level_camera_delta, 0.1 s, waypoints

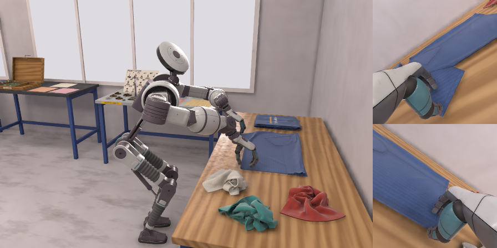R 334 754 1598, -1 100 1, 97 1 -26, 42, tips 21 27 153, 30 89 154, 6 90 154. L 353 752 2101, 0 100 0, -97 0 26, 42, tips 21 -27 153, 30 -89 155, 6 -89 154. Base. Camera 1587, 0 31 95, 100 0 0

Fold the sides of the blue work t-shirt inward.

R499505500499501501501t500500500i500500500m500499500 L498505500500499501501t500500500m500500500
